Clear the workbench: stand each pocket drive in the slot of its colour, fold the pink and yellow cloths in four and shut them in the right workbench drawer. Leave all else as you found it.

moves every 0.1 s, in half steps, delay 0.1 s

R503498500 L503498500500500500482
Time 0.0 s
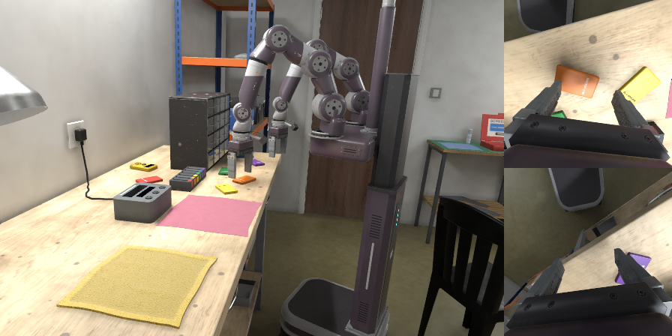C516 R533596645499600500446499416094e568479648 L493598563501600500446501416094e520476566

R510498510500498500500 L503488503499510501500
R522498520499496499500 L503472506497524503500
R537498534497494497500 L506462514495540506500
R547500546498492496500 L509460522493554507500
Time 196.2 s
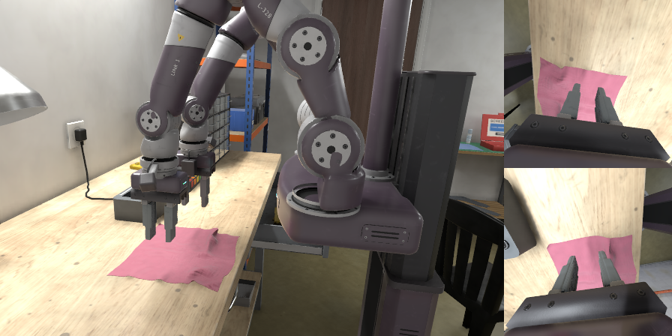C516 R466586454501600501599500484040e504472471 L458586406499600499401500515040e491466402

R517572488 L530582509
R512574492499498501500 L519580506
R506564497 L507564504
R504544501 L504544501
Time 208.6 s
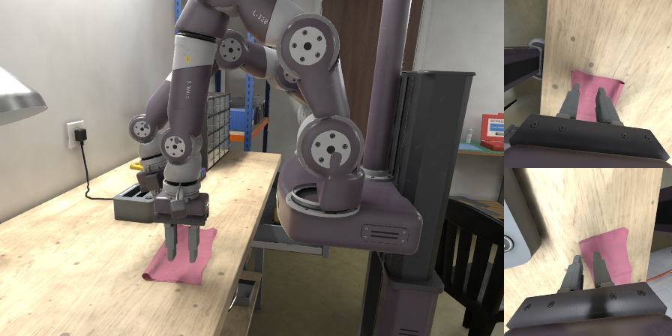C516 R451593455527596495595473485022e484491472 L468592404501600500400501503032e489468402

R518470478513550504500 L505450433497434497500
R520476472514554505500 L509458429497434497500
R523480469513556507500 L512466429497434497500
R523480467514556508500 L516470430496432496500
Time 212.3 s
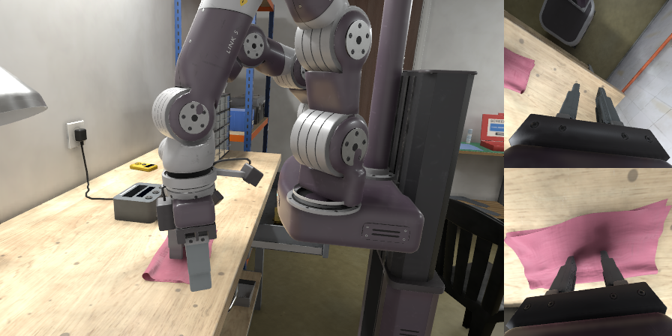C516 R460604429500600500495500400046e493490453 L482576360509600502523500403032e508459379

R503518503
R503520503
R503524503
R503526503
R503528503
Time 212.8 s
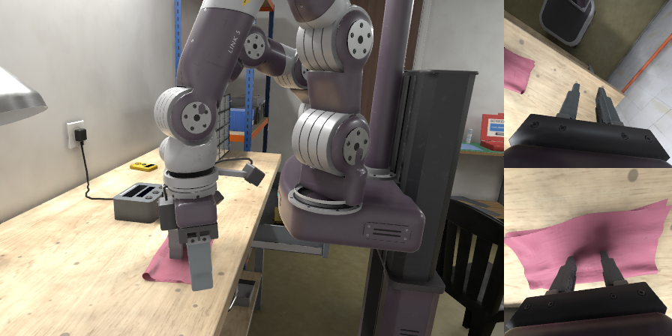C516 R460604429499600499495499400046e493490452 L483576360509600502523500403032e508459379

hold
hold
R503530503501500499490
R503530503501500499490
R504530504501500499490
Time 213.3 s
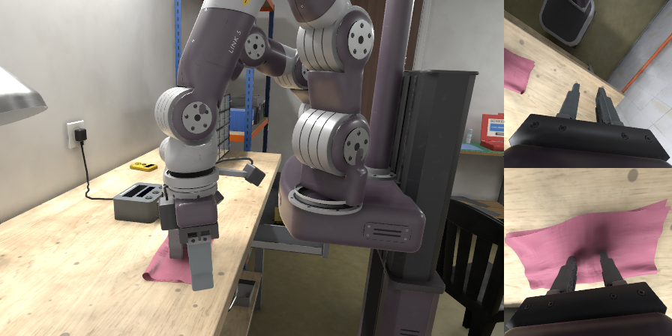C516 R460604429499600499495499400037e493491452 L483576360508600502523500403032e508459379

R504530504501500499490 L496498502
R505530507501500499490
R505530507501500499490
R505530507501500499490
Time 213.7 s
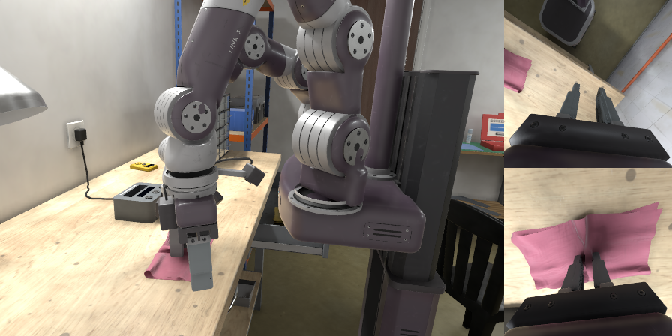C516 R460604429499600499495499400020e493491452 L483576360508600502523500403032e508459379

R505530507501500499490
R505530507501500499493
R506530505501500499494
R506530505501500499495
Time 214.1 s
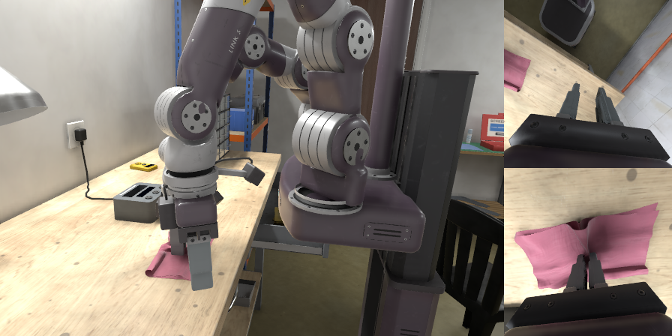C516 R460604429499600499495499400010e493491452 L483576360508600502523500403032e508459379

R506530505501500499495
R506530505501500499495
hold
hold
R506530505501500499536
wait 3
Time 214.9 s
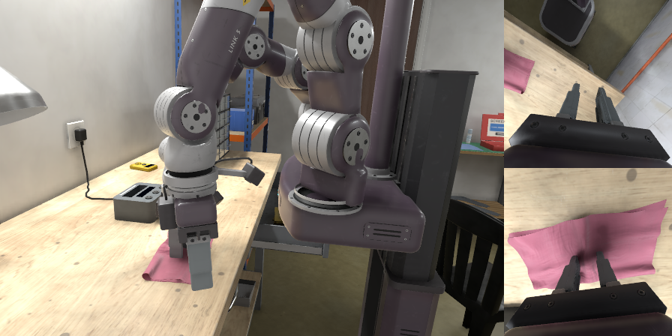C516 R460604429499600499495499400043e493491452 L483576360508600502523500403032e508459379

R505524507
R506512508
R506502508
R505492507
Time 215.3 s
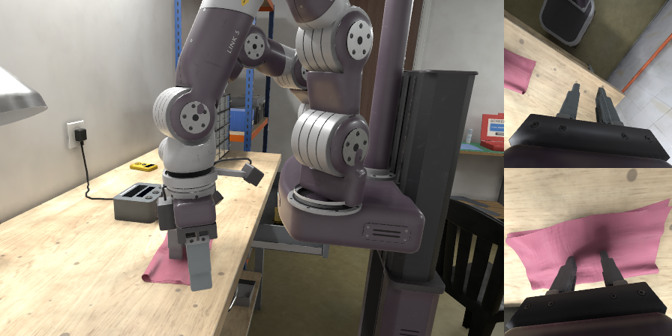C516 R460604429499600500495500400046e493491452 L482576360509600502523500403032e508459379

R505488510
R503490511
R503500508
R502510504
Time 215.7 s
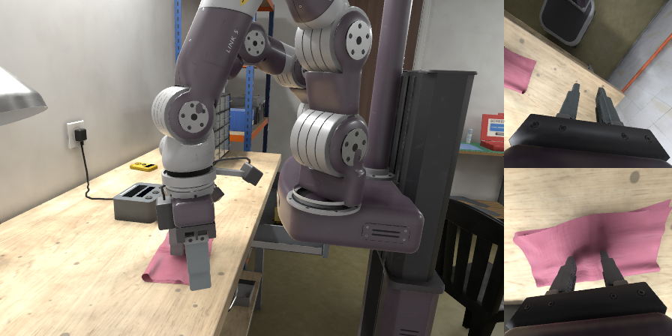C516 R461603431500600500495500400046e494489453 L482576360509600502523500403032e508459380

R501516501
R501516501
R503516503
R503520503
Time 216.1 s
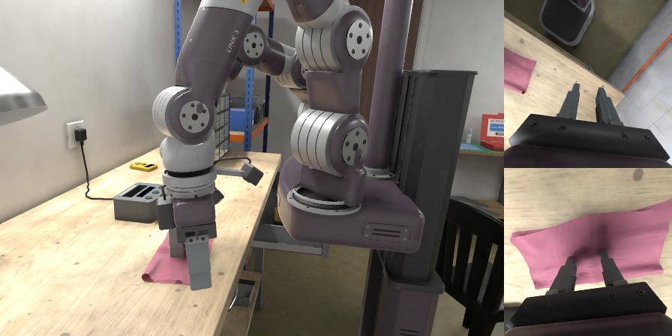C516 R460604431499600499495499400045e493490453 L483576360509600502523500403032e508459380

R503524503
R503528503
hold
hold
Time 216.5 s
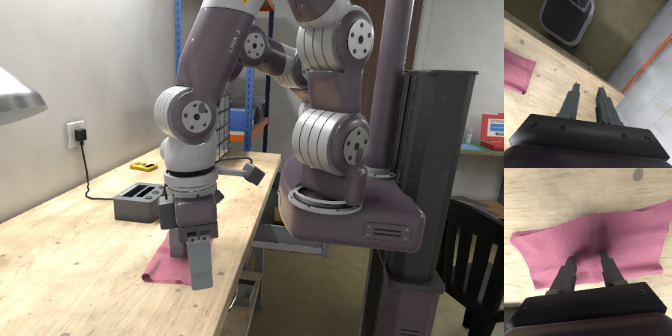C516 R460604431499600499495499400045e493490453 L483576360508600502523500403032e508459379

R503528503501500499490
R503528503501500499490
R503528503501500499490
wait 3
R504528504501500499490
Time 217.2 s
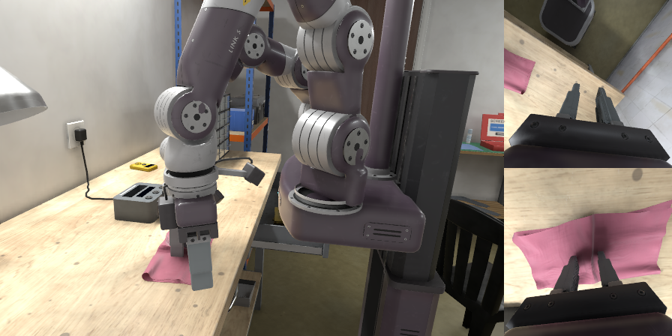C516 R460604431499600499495499400036e493490453 L483576360508600502523500403032e508459379

R504528504501500499490
R505528507501500499490
R505528507501500499490
R505528507501502499490
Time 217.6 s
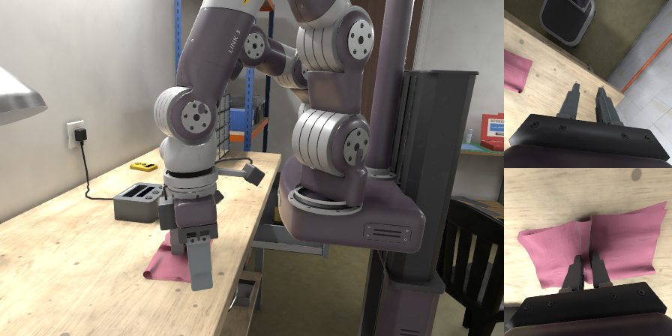C516 R460604430499600499496499400019e493490453 L483576360508600502523500403032e508459379

R505528507501500499491
R505528507501500499494
R505528507501500499494
R505528507501500499495
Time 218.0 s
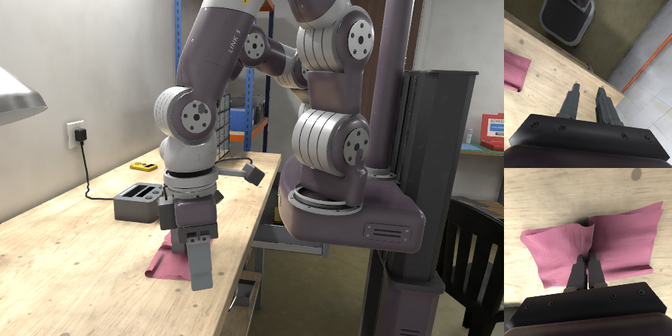C516 R460604430499600499495499400010e493490453 L483576360508600502523500403032e508459379

R505528507501500499495
R505528507501500499495
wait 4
R504522504501500499510
R506514503501500499508
R504506501
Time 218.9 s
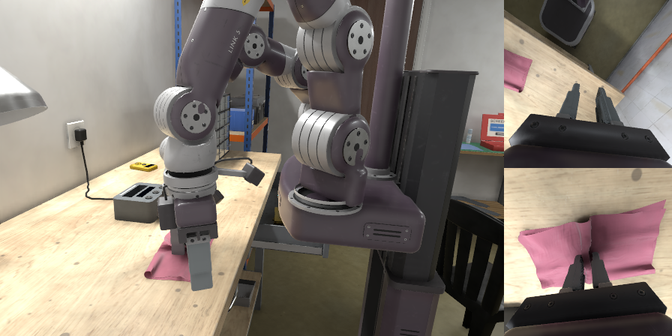C516 R460604430499600500495500400018e493490453 L483576360509600502523500403032e508459379

R503500503500500500497
hold
R503500503
hold
hold
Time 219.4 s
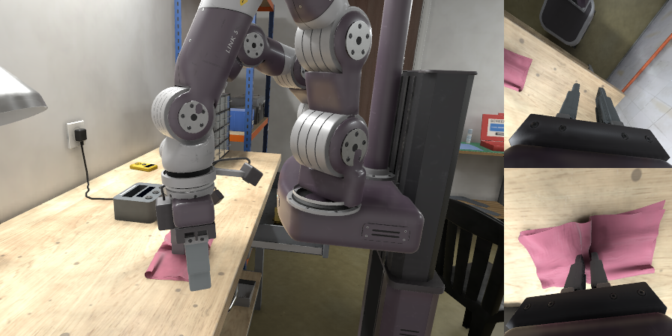C516 R460604431500600500495500400015e493490453 L482576360509600502523500403032e508459380

hold
R501500501500500500503
hold
hold
R504500501500500500497
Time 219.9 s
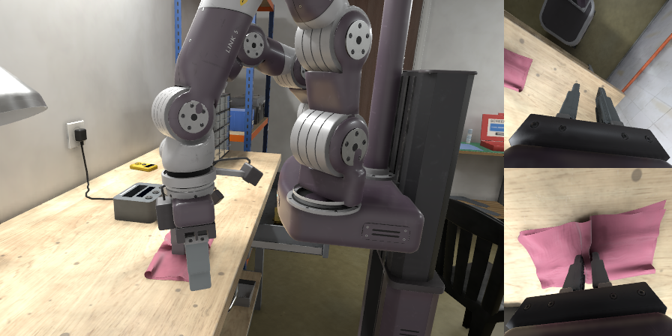C516 R460604431500600500495500400018e493490453 L482576360509600502523500403032e508459380

hold
R501500501500500500492
R501500501500500500493
R501500501500500500495
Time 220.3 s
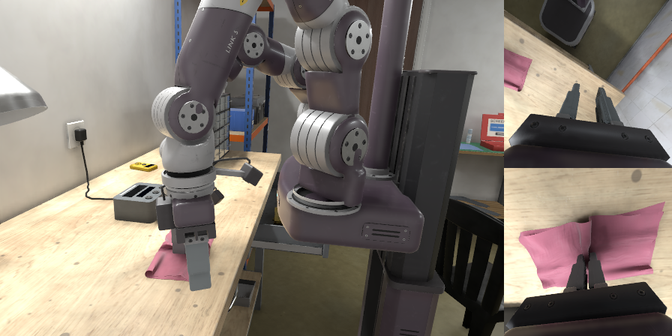C516 R461604431500600500495500400010e493490453 L482576360509600502523500403032e508459380

R501500501500500500495
hold
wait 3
R501488501
R501478501
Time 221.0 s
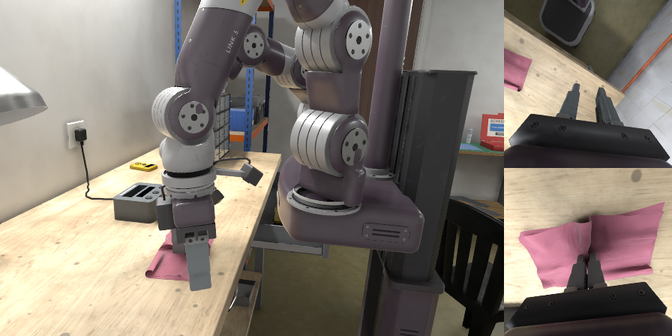C516 R461604430500600500495500400009e493490453 L482576360509600502523500403032e508459380

R501468501
R503464503
R503468503
R501476501
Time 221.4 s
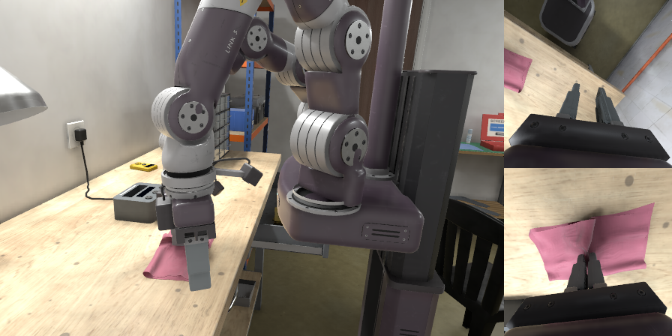C516 R461598431500600500495500400008e495486455 L482576360509600502523500403032e508459380

R501486501
hold
hold
hold
R501488501
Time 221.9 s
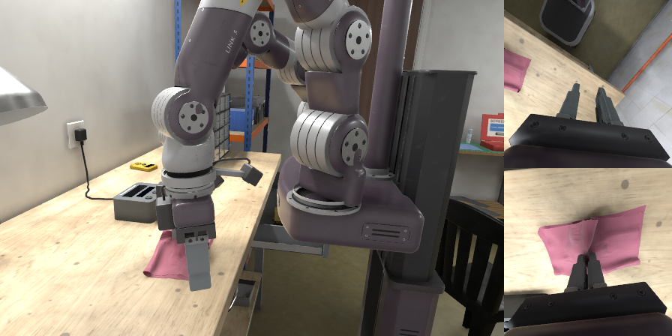C516 R460595431500600500495500400008e496484455 L482576360509600502523500403032e508459380

R501476501
R504472501
R504476501
R501484501
